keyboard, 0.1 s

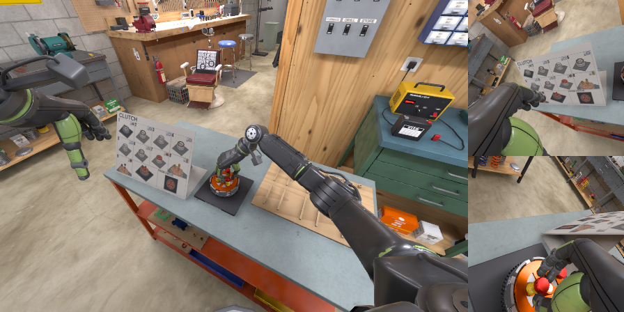R -23 544 466, 1 100 1, -99 1 -11, 23, tips 14 28 124, 24 66 126, 6 66 125, -10 41 60, -22 40 54. L -277 230 264, 0 100 0, 22 0 -97, 96, tips 15 12 123, 21 -106 124, 4 -106 125, -13 -107 122, -28 -104 102. Base. Camera 656, 0 67 74, 100 0 0

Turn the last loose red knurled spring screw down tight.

R> q5 L> a1
